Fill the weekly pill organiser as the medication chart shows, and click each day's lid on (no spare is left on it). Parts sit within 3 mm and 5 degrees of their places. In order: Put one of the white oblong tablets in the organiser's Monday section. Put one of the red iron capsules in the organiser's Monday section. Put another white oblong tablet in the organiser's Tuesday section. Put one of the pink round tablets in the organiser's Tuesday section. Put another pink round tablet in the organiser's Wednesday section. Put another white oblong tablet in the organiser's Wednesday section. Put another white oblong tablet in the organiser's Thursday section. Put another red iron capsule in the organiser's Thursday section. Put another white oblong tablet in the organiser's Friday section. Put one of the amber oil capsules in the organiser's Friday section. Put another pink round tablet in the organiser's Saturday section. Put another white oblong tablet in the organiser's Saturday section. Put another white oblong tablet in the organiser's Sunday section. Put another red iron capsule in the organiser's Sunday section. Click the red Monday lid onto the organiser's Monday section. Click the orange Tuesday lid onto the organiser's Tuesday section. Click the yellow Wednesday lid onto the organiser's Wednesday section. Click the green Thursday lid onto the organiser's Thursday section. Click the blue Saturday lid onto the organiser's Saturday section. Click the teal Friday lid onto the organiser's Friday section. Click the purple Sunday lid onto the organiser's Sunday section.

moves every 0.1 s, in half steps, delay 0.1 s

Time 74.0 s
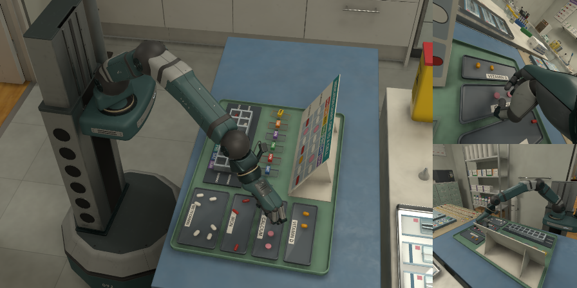C545 R528811489506600502559498420014t517527607i518567608m506544574e448738574

R510520498
R510526498
R507526498
R504520498
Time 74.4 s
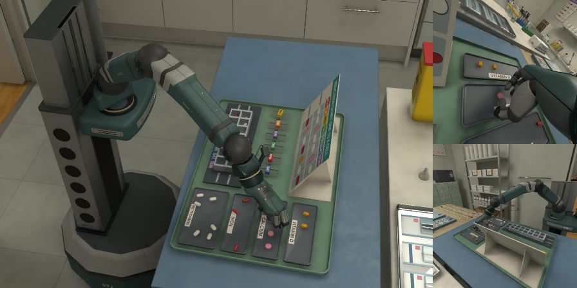C545 R529815489506600502560498420014t517527607i518567608m506544574e450740573

R503516500
hold
hold
hold
Rt501505500i500495500
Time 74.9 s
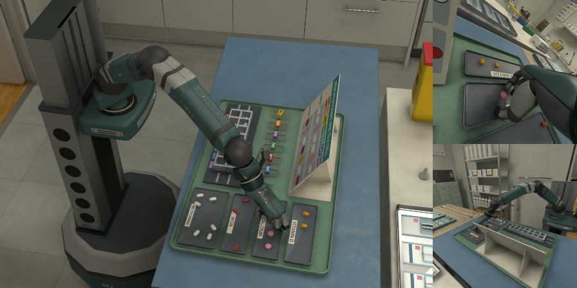C545 R530818488506600502560498420014t517527607i518567608m506544574e451742572

hold
Ri500495500
Ri501495500
Rt500501500i501495500
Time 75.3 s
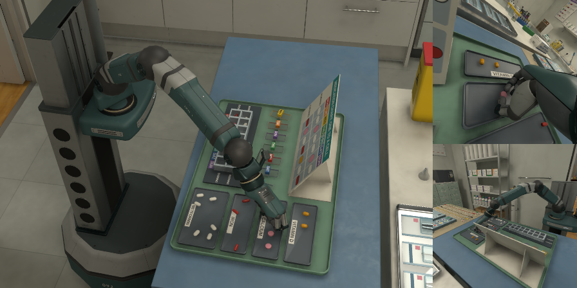C545 R530818489506600502560498420007t518531607i518562608m506544574e450742572

Rt500502500i501495500
Rt500498499i500499499
Rt500501498i500498498m500500499
Rt500502498i500498498m500500497
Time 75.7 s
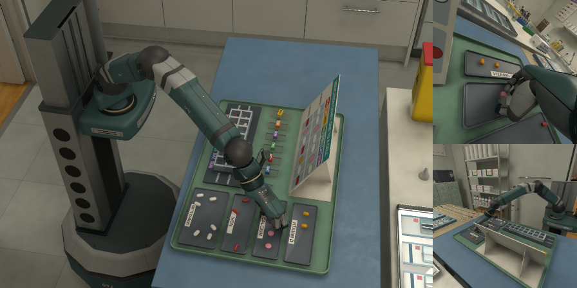C545 R530818489506600502560498420006t518531606i518559608m506544574e451742572

R500494500t500504499i500497499
R500488500m500500497
R500482500i501496499m500500497
R500478500m500500497
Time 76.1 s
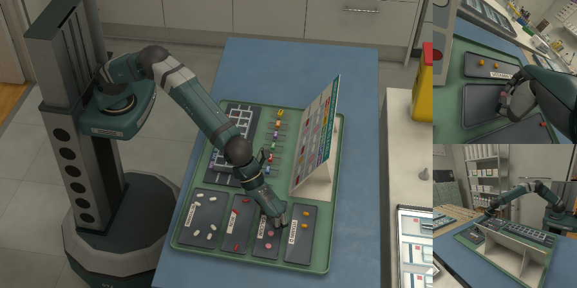C545 R530816489506600502560498420004t518533606i518559608m507544570e450741572

R500474500t501503498i501495498m500500497
R500472500
R500480500t500503498m500500497
hold
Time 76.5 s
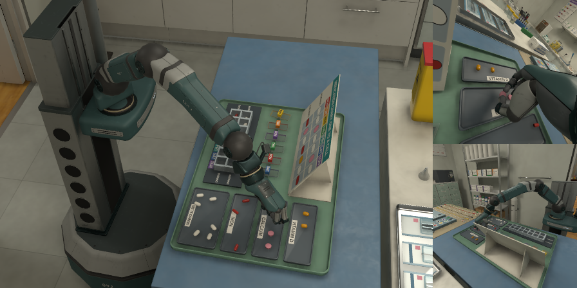C545 R530811488506600502560498420004t518533606i518559608m507544568e450740573

hold
Rm500501498
R500500503
R499500520500498500500
R496498541502496501500
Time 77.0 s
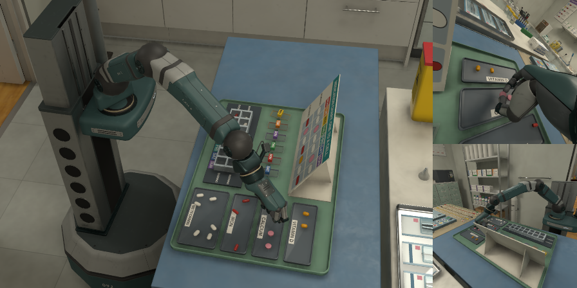C545 R530811489506600502560498420004t518533607i518559608m507545564e449739574

R493498560502492504500
R492498570502490504500
R492500586503490505500
R490498600505488504500
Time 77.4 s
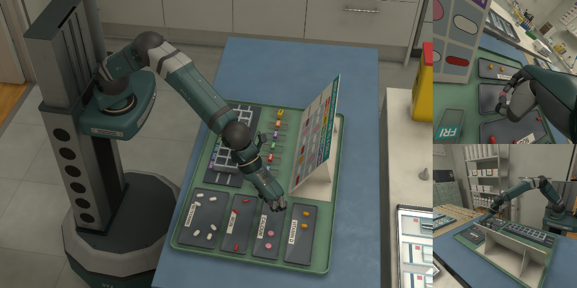C545 R529811500504600503564500423004t518533607i518559608m507545564e447733579

R489498607503486505500
R489498610505486507500
R489498613505486507500
R491498614505484507500
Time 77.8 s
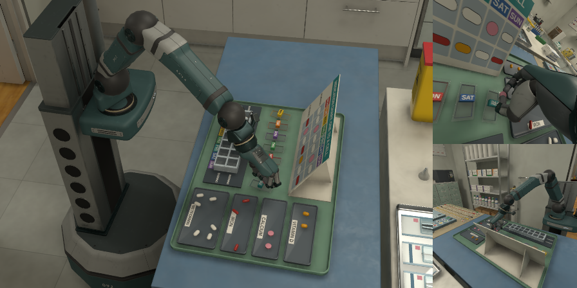C545 R526811522500600506571504429004t518533607i518559608m507545564e442723591

R490498616505482507500
R490498616503482505500
R489496610503482505500
R487496603502482504500
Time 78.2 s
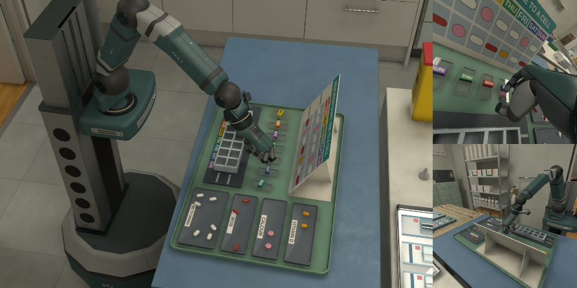C545 R522810548495600507580508440004t518533607i518559608m507545564e434715604

R485496593502484501500
R482496585500488500500
R477494570498492496500
R470492556497494492500
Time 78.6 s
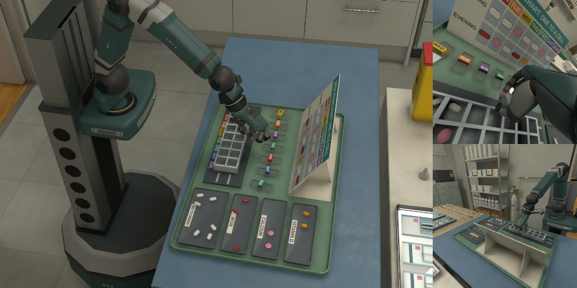C545 R518809567494600507586509449004t518533607i518559608m507545564e426711612

R466496539496498489500
R469504526496500489500
R481512515
R492516506500500497500
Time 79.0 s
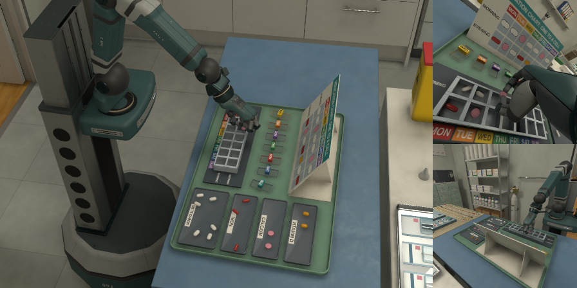C545 R512809574502600504587500450004t518533607i518559608m507545564e418709617

R499512502
hold
R500500500
hold
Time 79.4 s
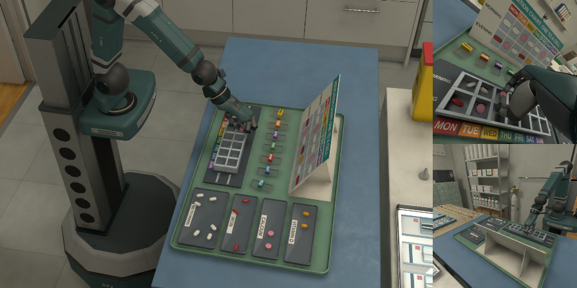C545 R511811574502600504587500450004t518533607i518559608m507545564e418709617

Rt500502499i501496498
Rt500501500i500499500
Rt500499500i500501500
Rt500496501i499504500
Rt500494501i499506500
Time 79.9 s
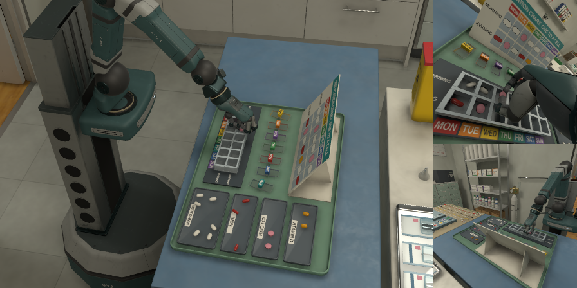C545 R511811574502600504587500450006t518532607i518560608m507545564e418709616

Rt500495500i499507499m500499504
Rt499498499m500499507
Rm500499507
Rm500500506
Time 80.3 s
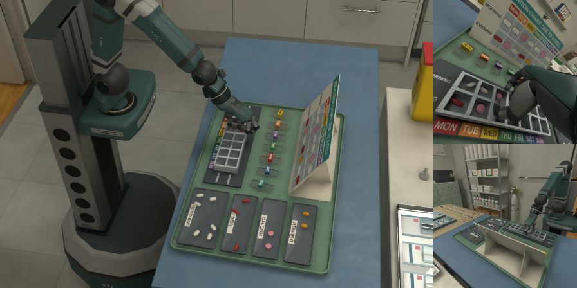C545 R511811574502600504587500450013t517527607i517566607m507544570e418709616

hold
R498496499
R497486495500502500500
R495476485500504500500m500500501
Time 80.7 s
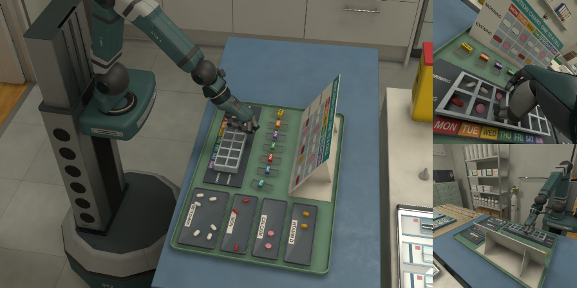C545 R511811574502600504586500450013t517527607i517567607m507544573e418709617

R489478467499506502500
R481486449499510502500
R474496430497514500500
R469502417496516502500
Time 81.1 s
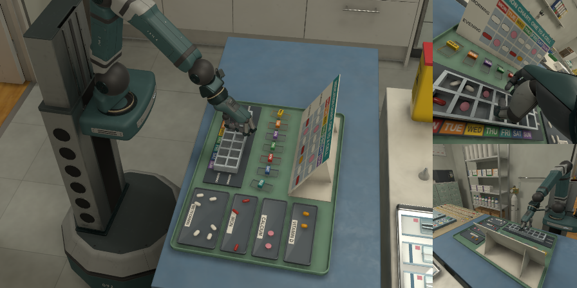C545 R508807566502600503583500445013t517527606i517567607m507544574e416709617

R464506408496516502500
R462506401496518502500
R460504396496518502500
R459506395495516503500
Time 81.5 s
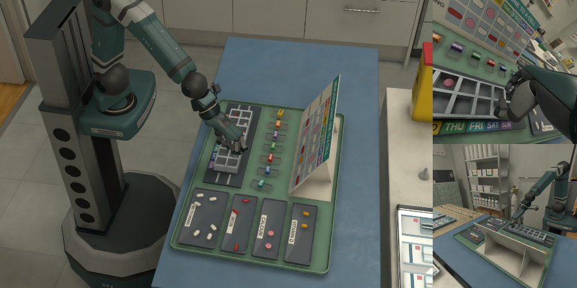C545 R502808547501600500576499435013t517527606i517567607m507544574e418710612

R457506394495516503500
R457506394496516502500
R459506395495514503500
R459506395496514505500
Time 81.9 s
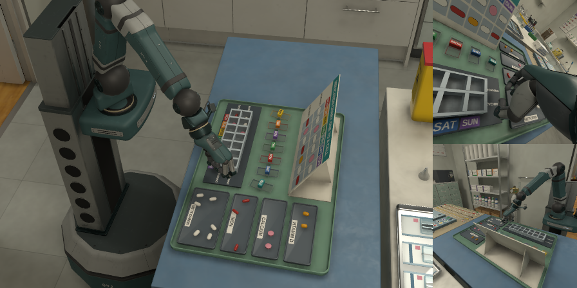C545 R493809525499600498567499426013t517527606i517567607m507544574e422712605

R459506398497514503500
R459506401496512502500
R462504406495510503500
R466504414495508503500
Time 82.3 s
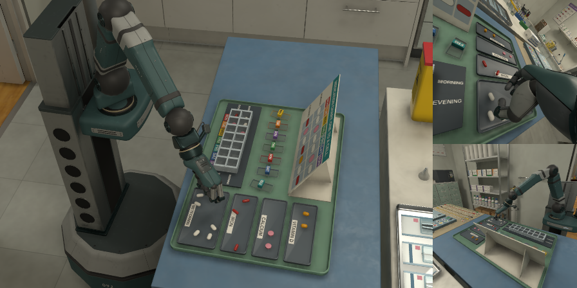C545 R486810504496600496560499420013t517527606i517567607m507544574e425715594

R469504426497508503500
R473504434497506503500
R476504442497506503500
R480502450
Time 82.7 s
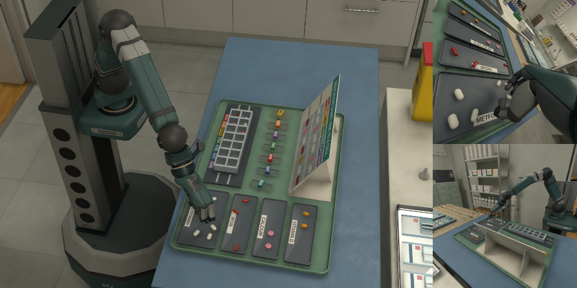C545 R480811489494600494556499417013t517527606i517567607m507544574e426720585

R484502460497504500500
R487502470
R492500482
hold
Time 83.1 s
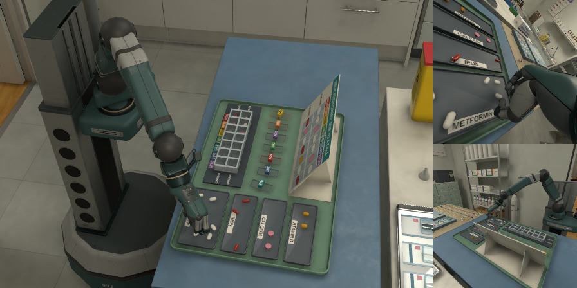C545 R477811481493600494554498416013t517527606i517567607m507544574e427723580

R498500499500500500500
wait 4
R500502500501504498500t500499500
R500504500502508494500
R500504500502512491500
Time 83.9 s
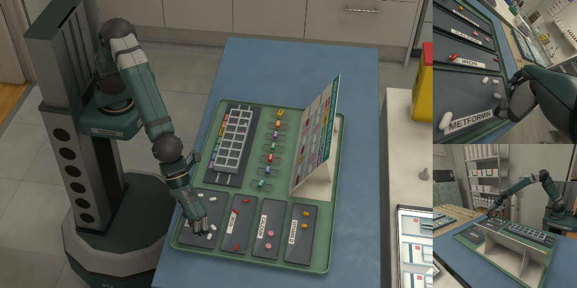C545 R477811481493600494553498415013t517527606i517567607m507544574e427723579

R500504497505516488500
R500506497506520487500
R500510497506520487500
R500508497505520485500
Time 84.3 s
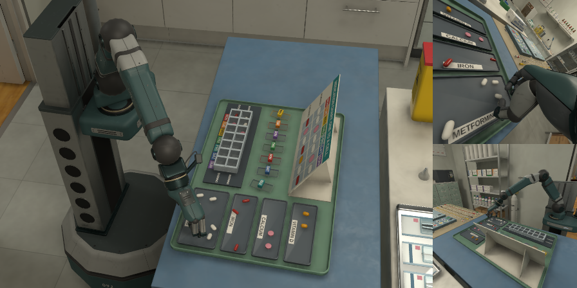C545 R477813481501600498543497410014t517526606i517567607m507544574e427723579

R500508497505520485500
R498508499505518488500
R498508499505516488500
R498508499504512490500
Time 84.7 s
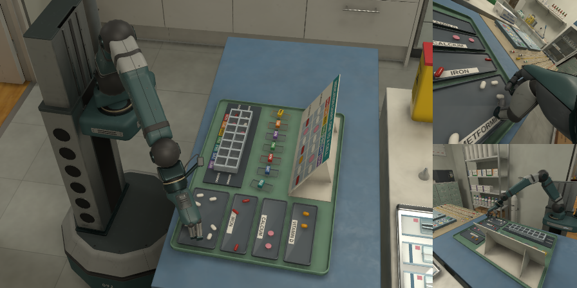C545 R477815480511599501530497405014t517526606i517567607m507544574e426724578

R500512500504510493500
R501516498
R501516498501502498500
R500510500
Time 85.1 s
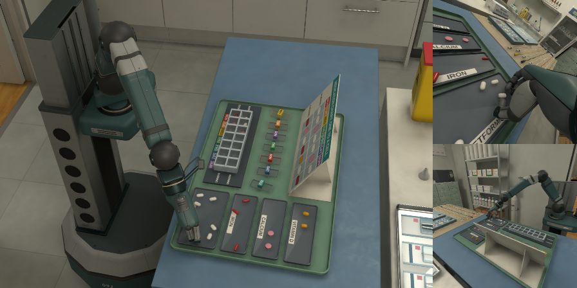C545 R478818480516599502522498402014t517526606i517567607m507544574e427725577

hold
hold
hold
Rt500505500i500495500
hold
